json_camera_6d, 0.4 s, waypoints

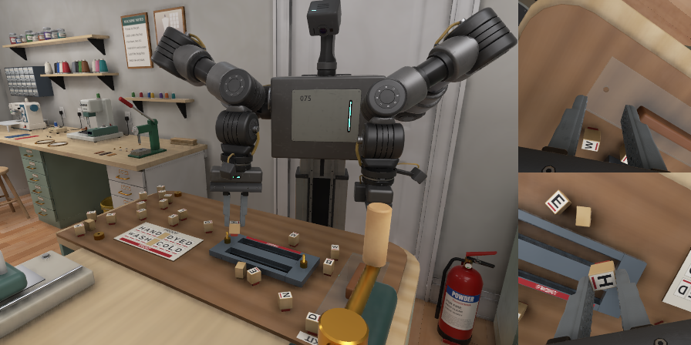R -55 108 721, -5 98 22, -99 -3 -10, 23. L 252 134 707, 2 95 30, -22 30 -93, 36. Base. Camera 433, -2 -95 -30
{"right": {"position": [-0.055, 0.108, 0.721], "rotation": [0.094, 0.220, -0.971, -0.994, -0.025, -0.102], "gripper": 0.023}, "left": {"position": [0.252, 0.134, 0.707], "rotation": [0.976, 0.045, -0.212, -0.216, 0.301, -0.929], "gripper": 0.036}, "base": [0.000, 0.000, 0.000]}

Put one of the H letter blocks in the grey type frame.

{"right": {"position": [0.025, 0.135, 0.680], "rotation": [0.716, 0.176, -0.676, -0.696, 0.091, -0.713], "gripper": 0.020}, "left": {"position": [0.252, 0.133, 0.707], "rotation": [0.976, 0.046, -0.212, -0.216, 0.301, -0.929], "gripper": 0.036}, "base": [0.000, 0.000, 0.000]}
